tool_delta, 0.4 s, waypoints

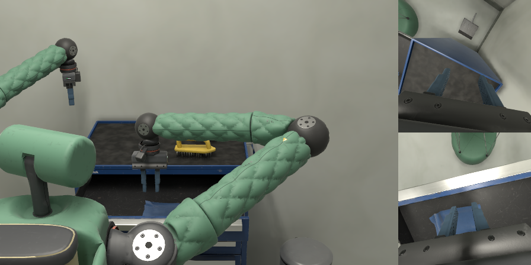R -164 814 1425, 0 99 -15, -100 0 1, 30. L -525 677 1911, 0 100 -1, -24 0 97, 60. Camera 1836, 0 40 92, 100 1 0

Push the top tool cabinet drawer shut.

R560581527500511500470 L501500500
